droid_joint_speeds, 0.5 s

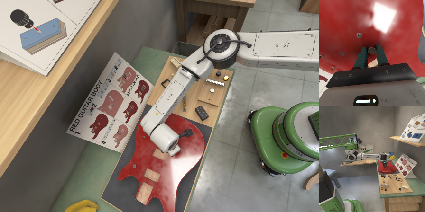R joints 32 82 -108 72 -92 70 -167, 873 64 924, 0 0 -100, -48 88 0, 28. Torso joints 527. Base. Camera 804 160 1678, 13 -37 -92, -98 8 -18

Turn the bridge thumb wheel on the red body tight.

[0.00, 0.00, 0.00, 0.00, 0.00, 0.00, 0.20, 0.86, 0.000, 0.000, 0.000, 0.000]
